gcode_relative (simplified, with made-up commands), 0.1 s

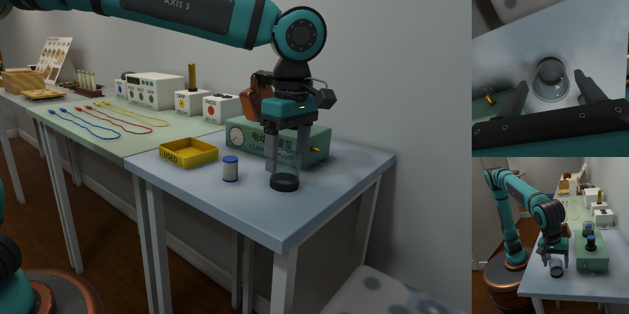R 455 -566 56, 0 0 -100, -97 23 0, 78. Camera -52 -805 275, 76 54 -36, 58 -81 1

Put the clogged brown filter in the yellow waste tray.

G91 G1 X2.3 Y0.6 Z22.1 A-0.4 B-1.6 C-7.8 S56.3
